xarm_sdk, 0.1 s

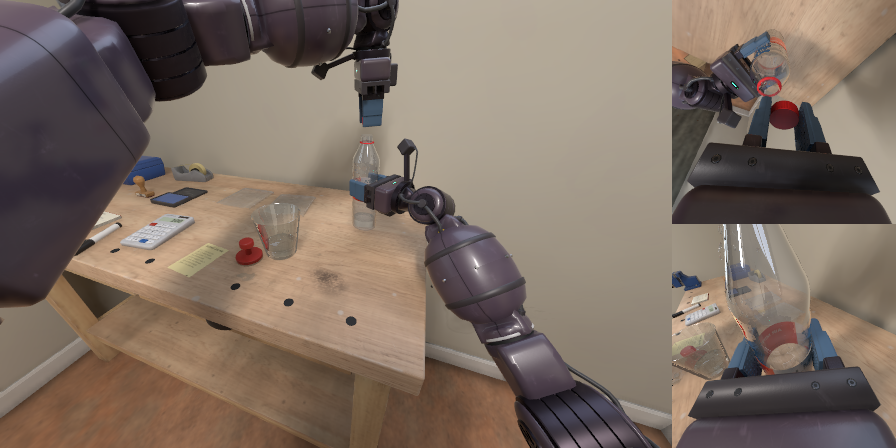R 834 140 143, 48 88 -2, 88 -48 4, 55. L 848 139 288, 11 -3 -99, 91 39 9, 31. Camera 316 30 338, 82 29 -50, 33 -94 0
right.set_servo_cartesian([834.3, 140.2, 142.9, 112.2, -87.7, 129.0])
right.set_gripper_position(494)
left.set_servo_cartesian([847.8, 138.7, 287.8, 174.8, 4.3, 113.0])
left.set_gripper_position(280)

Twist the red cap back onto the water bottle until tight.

right.set_servo_cartesian([835.3, 134.2, 125.9, 149.8, -89.3, 91.4])
right.set_gripper_position(444)
left.set_servo_cartesian([838.8, 128.5, 272.9, 180.1, 1.4, 114.2])
left.set_gripper_position(0)
